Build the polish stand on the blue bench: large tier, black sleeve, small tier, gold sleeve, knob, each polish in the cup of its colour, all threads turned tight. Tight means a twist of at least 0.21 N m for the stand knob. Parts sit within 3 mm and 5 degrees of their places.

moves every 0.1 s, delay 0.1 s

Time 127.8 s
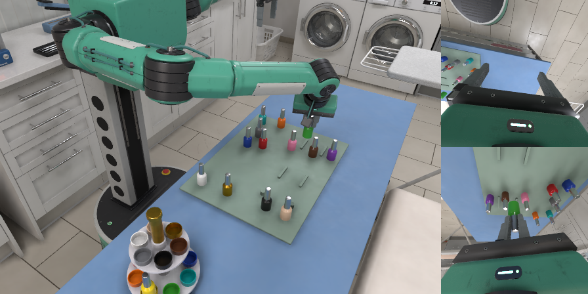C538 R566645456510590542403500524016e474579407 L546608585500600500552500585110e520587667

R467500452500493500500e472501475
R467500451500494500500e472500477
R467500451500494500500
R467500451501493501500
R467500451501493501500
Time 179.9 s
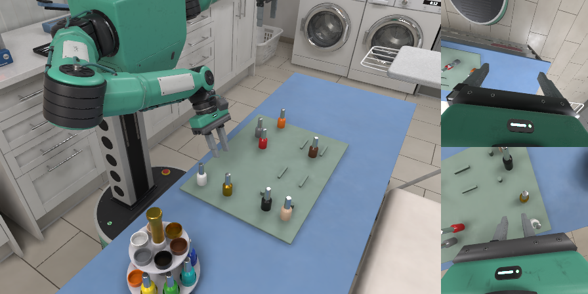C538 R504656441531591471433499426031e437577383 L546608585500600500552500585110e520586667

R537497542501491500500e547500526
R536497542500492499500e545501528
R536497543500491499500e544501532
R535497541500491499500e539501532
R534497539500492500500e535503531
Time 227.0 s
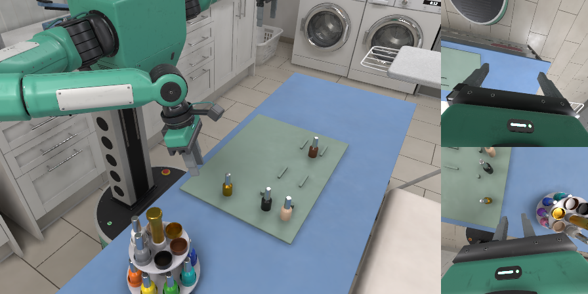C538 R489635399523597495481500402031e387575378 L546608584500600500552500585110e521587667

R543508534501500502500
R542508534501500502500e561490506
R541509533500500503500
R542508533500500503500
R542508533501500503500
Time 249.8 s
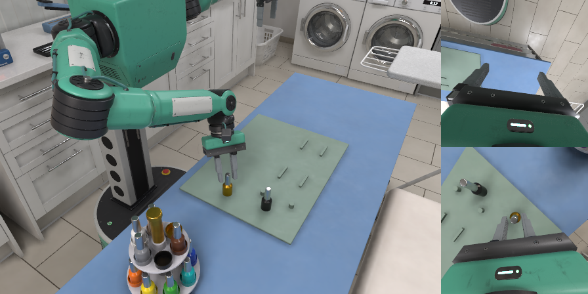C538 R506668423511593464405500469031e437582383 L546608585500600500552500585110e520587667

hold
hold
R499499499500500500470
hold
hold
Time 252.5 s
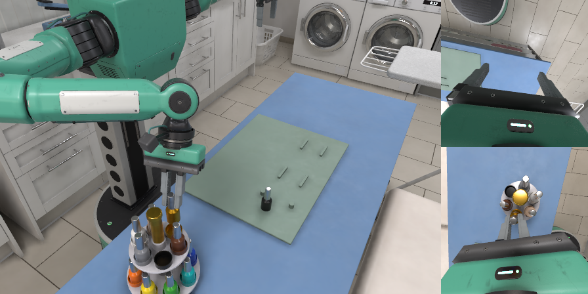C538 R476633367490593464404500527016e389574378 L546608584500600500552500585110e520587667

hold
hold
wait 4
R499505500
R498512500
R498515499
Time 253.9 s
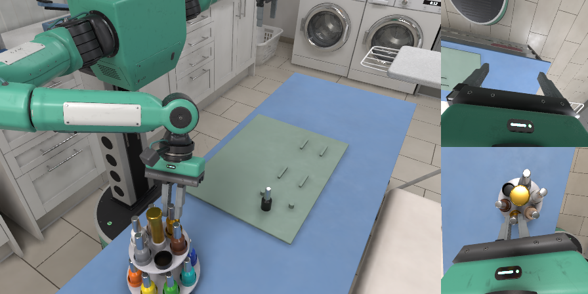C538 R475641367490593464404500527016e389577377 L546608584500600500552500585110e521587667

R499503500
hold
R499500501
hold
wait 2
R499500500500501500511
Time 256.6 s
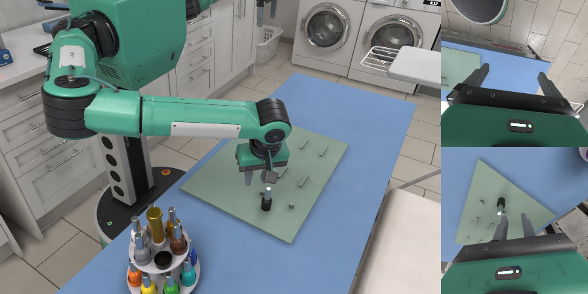C538 R524650403493596526403499478031e433581381 L546608585500600500552500585110e520587667

R521512516509493502500
R512506509505496500500
hold
hold
R498499500500500500500
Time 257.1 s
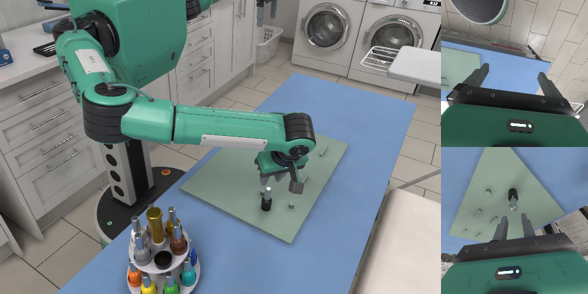C538 R533655409488593535405499469031e447588387 L546608585500600500552500585110e520587667

hold
hold
R499507500
R499516500
R498526500
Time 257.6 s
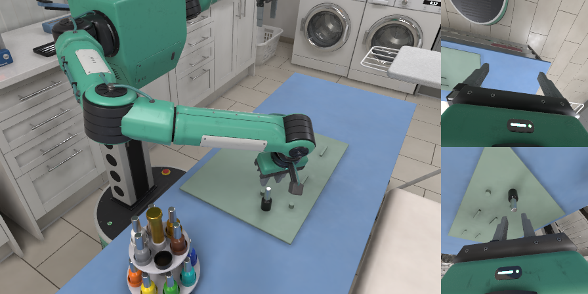C538 R533657409488593536405499469031e447588387 L546608585500600500552500585110e520587667

R498530500
R499527499
R499519499
R499509500
hold
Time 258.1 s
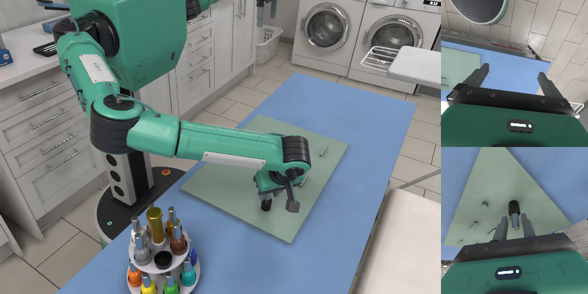C538 R533670409487593536405499469031e449595388 L546608585500600500552500585110e520587667

hold
R498499500500500500470
hold
hold
hold
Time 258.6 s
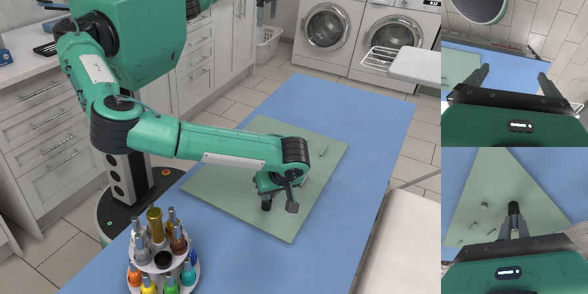C538 R532670409487593536405499469016e449595388 L546608585500600500552500585110e520587667

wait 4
R498499499
hold
hold
hold
R499490500
R498481498
R490475486
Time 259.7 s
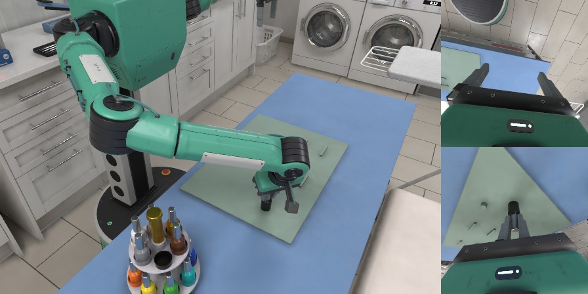C538 R532669409487593536405499469016e448595388 L546608585500600500552500585110e520587667

R482475472
R476476461e479486489
R472479456
R471480454
R471481454500499500500
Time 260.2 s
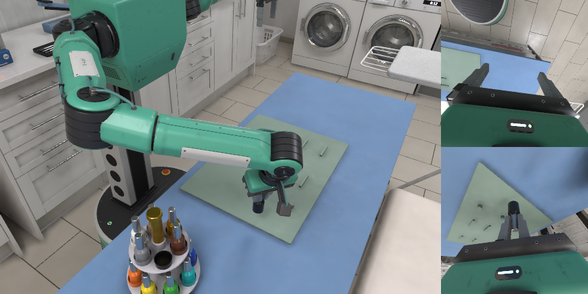C538 R523657394488593536405499469016e439588383 L546608585500600500552500585110e520587667

R471481455
R471482455
R472481455
R471481455
R471481456
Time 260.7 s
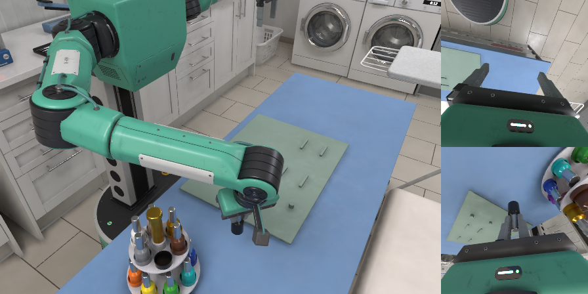C538 R509647370488593536405499468016e427585379 L546608585500600500552500585110e520587667

R471481455
R471481457
R468481458500499500500e497490500
R463482464e491492498
R458483473e478494497
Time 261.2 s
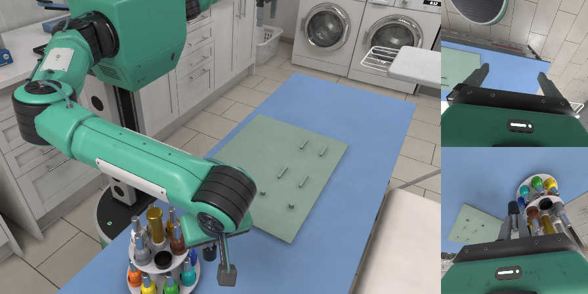C538 R493638347487592536405500468016e422582378 L546608584500600500552500585110e520587667

R455489493e462497494
R458492511e453497495
R471495520
R484497520
R495499512
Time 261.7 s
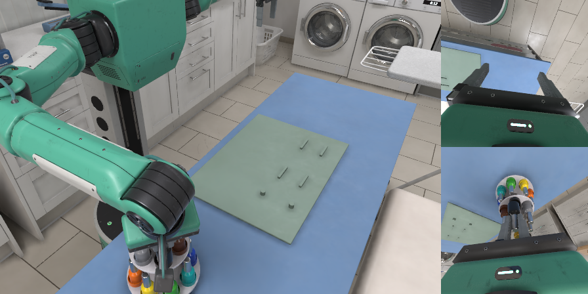C538 R473632344488593535405500468016e402579376 L546608584500600500552500585110e520587667

R499500505
hold
hold
hold
hold
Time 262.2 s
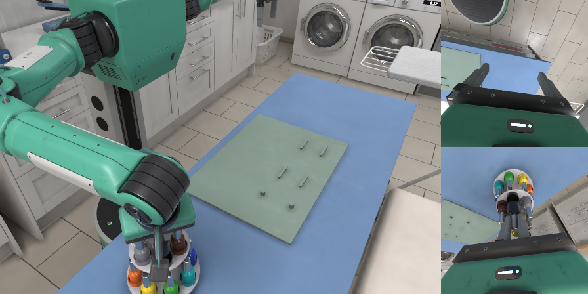C538 R472632347487592536405499468016e399580376 L546608584500600500552500585110e520587667

R500498501
hold
hold
hold
R499505503500499500500
R499512504
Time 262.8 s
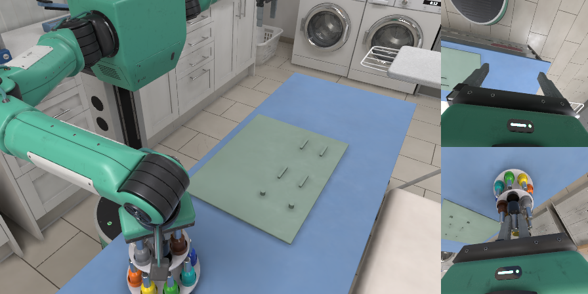C538 R472632347487592536405499467016e399580376 L546608584500600500552500585110e520587667

R498516504
R499515502
R499513502
R499511501
R499508501499500500500
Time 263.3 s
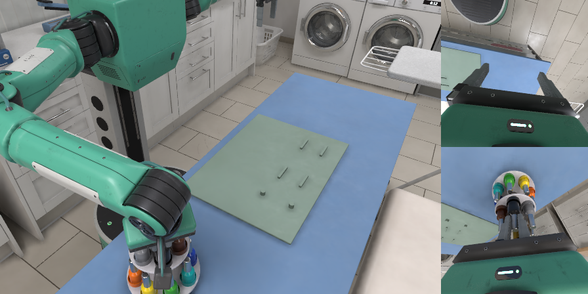C538 R472640349487592536406499467016e399582376 L546608584500600500552500585110e520587667

R499506501
R499503501
R499501500
hold
hold
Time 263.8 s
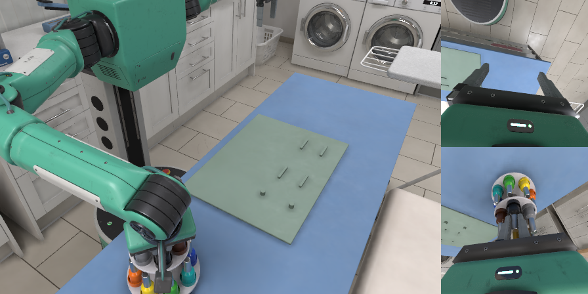C538 R472643349487593535406499467016e399583376 L546608584500600500552500585110e520587667

R500500501500500500511
hold
hold
hold
R499494500
R499486498
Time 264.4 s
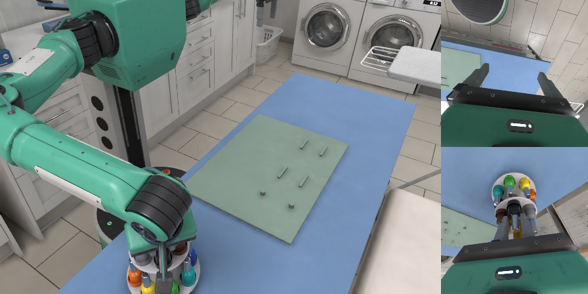C538 R472643349486593535406499467027e399583376 L546608584500600500552500585110e520587667

R500474497499500500504
R500461498498500500500
R496455506497500499500
R487459521495500498500
R480465533493500497500
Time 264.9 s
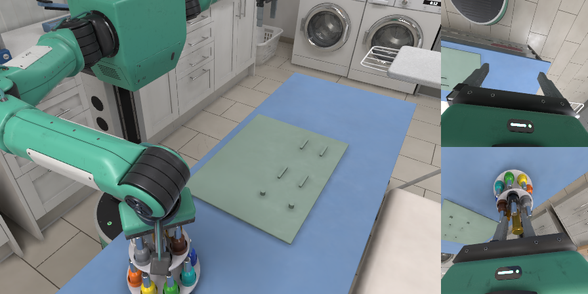C538 R472629348487593533406499467031e398579376 L546608584500600500552500585110e520587667

R476471539493500497500
R476476540494500498540e464499506
R477479539495500498540e467499507
R481482533496500498540
R486487524497500499540
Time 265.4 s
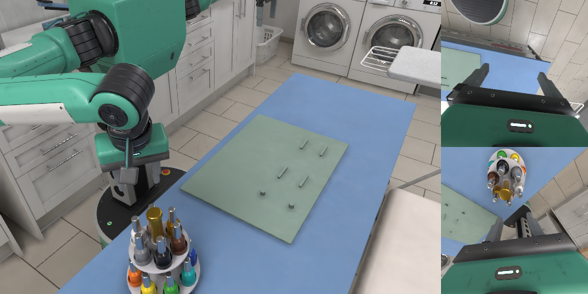C538 R461614367492597521406499467064e377578379 L546608584500600500552500585110e520587667

R491493515498500500535
hold
R499499502
hold
R499499501
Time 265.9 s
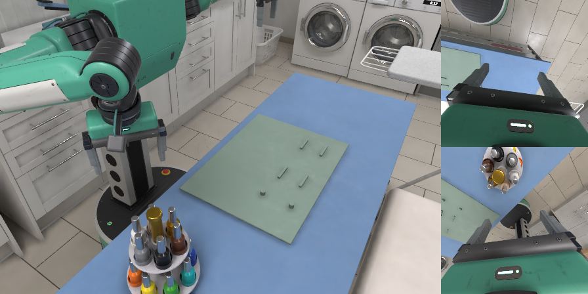C538 R457610374493598518406499467110e372578381 L546608584500600500552500585110e520587667

hold
hold
hold
hold
hold
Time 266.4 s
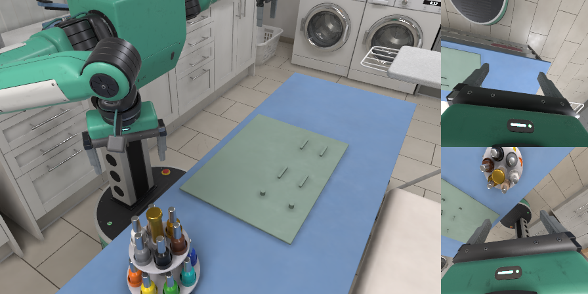C538 R457610374493598518406499467110e372578381 L546608584500600500552500585110e520587667

hold
hold
hold
hold
hold
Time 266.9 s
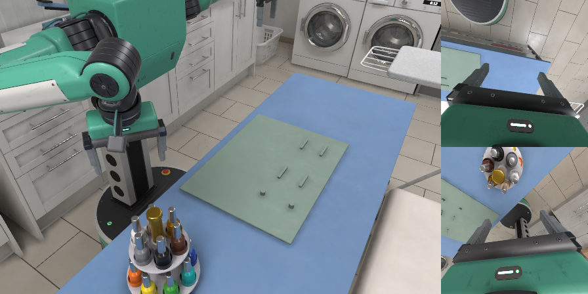C538 R457610374493598518406499467110e372578381 L546608584500600500552500585110e520587667

done
